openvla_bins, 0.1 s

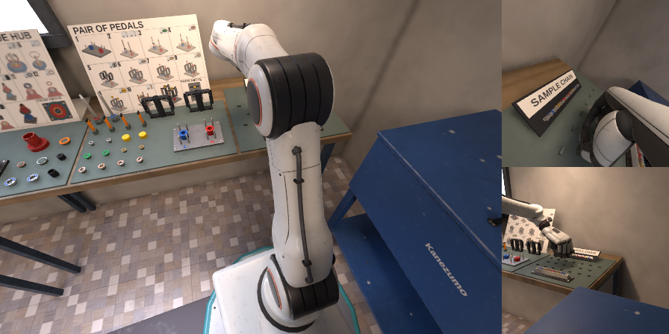R 58 -261 833, 3 57 82, 95 -28 16, 0, tips 24 54 154, 26 77 156, 9 62 94, -14 59 84, -30 58 76. Base. Camera 510, -1 -62 -78

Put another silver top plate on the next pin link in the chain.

128 128 128 128 128 128 0 128 128 128 128 128 128 128 128 129 128 128 128 128 128 128 128 128 128
